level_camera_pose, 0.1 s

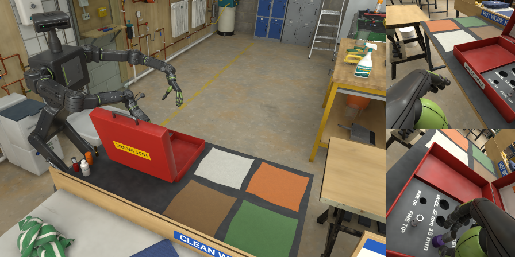R -273 910 1331, 2 100 -2, 79 -3 -62, 28, tips 15 26 124, 24 68 125, 6 68 125, -10 41 64, -22 40 59. L -139 848 1572, -36 79 -50, -83 -2 56, 96, tips 15 12 123, 21 -106 124, 4 -106 125, -13 -107 122, -28 -104 102. Base. Camera 996, 0 56 83, 100 -1 0
R432728583502600498579497438028t500500500i500500500m500500500r500500500l500500500 L465712643464579450417498556096t500500500i500500500m500500500r500500500l500500500 B500500500

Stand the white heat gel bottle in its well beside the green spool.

R432727583502600498579497438028i500501500r500500502
